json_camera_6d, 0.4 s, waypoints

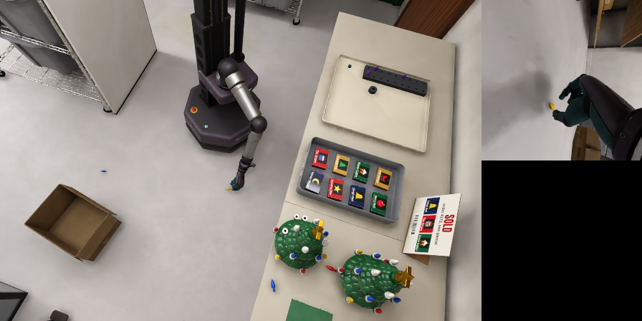R -56 180 2018, -70 47 54, 30 88 -38, 15, tips 15 25 125, 15 67 125, 6 44 74, -10 40 66, -21 39 59. Base. Camera 1953, 5 -41 -91
{"arm": {"position": [-0.056, 0.180, 2.018], "rotation": [0.654, 0.102, 0.750, 0.295, 0.878, -0.376], "gripper": 0.015, "thumb": [0.015, 0.025, 0.125], "index": [0.015, 0.067, 0.125], "middle": [0.006, 0.044, 0.074], "ring": [-0.010, 0.040, 0.066], "little": [-0.021, 0.039, 0.059]}, "base": [0.000, 0.000, 0.000]}

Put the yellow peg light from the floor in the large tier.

{"arm": {"position": [-0.067, 0.188, 2.026], "rotation": [0.655, 0.107, 0.748, 0.288, 0.880, -0.378], "gripper": 0.015, "thumb": [0.015, 0.025, 0.124], "index": [0.015, 0.067, 0.125], "middle": [0.006, 0.044, 0.074], "ring": [-0.010, 0.040, 0.066], "little": [-0.021, 0.039, 0.059]}, "base": [0.000, 0.000, 0.000]}
